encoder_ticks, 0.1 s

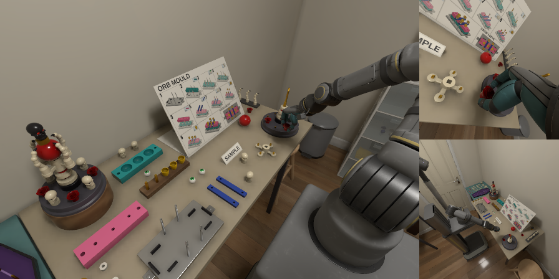R joints 105 37 52 117 -22 10 -23, 343 -339 911, 0 2 -100, 92 -40 -1, 7, tips 13 25 103, 13 51 104, 6 37 53. Torso joints 580. Base. Camera 141 362 1400, 50 -59 -64, -76 -65 0
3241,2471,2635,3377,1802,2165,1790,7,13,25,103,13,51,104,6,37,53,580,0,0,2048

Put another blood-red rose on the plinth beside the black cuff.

3085,2495,2453,3261,1823,2138,1889,0,14,32,101,14,45,102,6,37,53,580,0,0,2048
